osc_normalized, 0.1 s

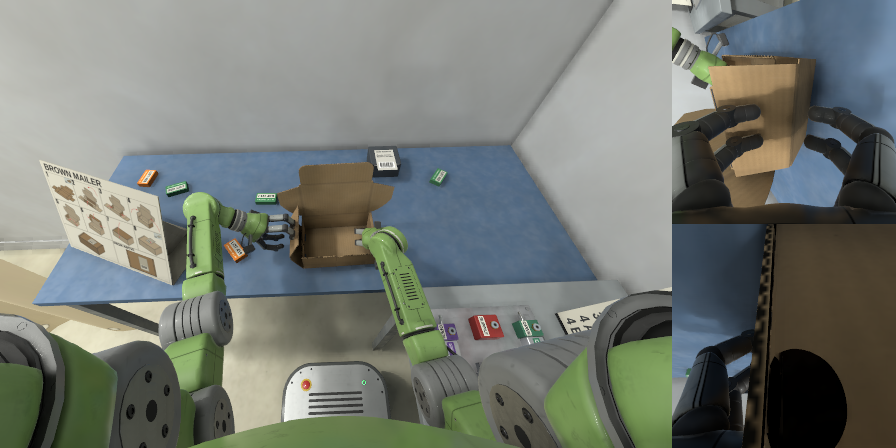R 557 -140 22, 61 0 -79, 0 100 0, 6, tips 19 -8 127, 18 13 127, -18 15 128, -18 -7 129. L 512 130 93, 3 -77 -64, -3 64 -77, 46, tips 18 31 131, 18 -31 131, -18 -31 130, -18 31 131. Base. Head -2 56. Camera 101 -1 773, 56 -2 -83, -3 -100 0

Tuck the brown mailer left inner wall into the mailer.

[0.000, 0.000, 0.000, 0.000, 0.000, 0.000, 0.99, 0.000, 0.000, 0.000, 0.000, 0.000, 0.000, 0.000, 0.000, 0.000, 0.000, 0.000, 0.000, 0.021, -0.084, -0.027, 0.043, 0.000, -0.001, 0.26, 0.000, 0.000, 0.000, 0.000, 0.000, 0.000, 0.000, 0.000, 0.000, 0.000, 0.000, 0.000, 0.000, 0.000, 0.000, 0.000, 0.000]
